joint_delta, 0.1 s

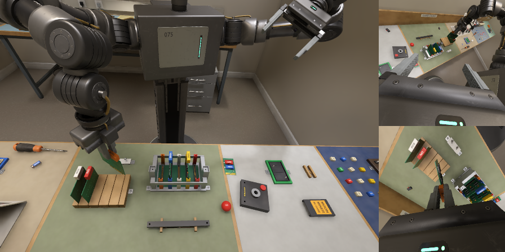R joints 127 36 -128 100 -71 27 107, 534 -322 221, 0 0 -100, -67 75 0, 11. L joints 108 57 -54 117 -70 33 -50, 452 198 472, 26 -77 -58, -79 -51 33, 110. Torso joints 739. Base. Camera 873 -222 639, -66 26 -71, 29 95 7

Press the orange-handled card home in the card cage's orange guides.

R501479504516515502356489 B500500500
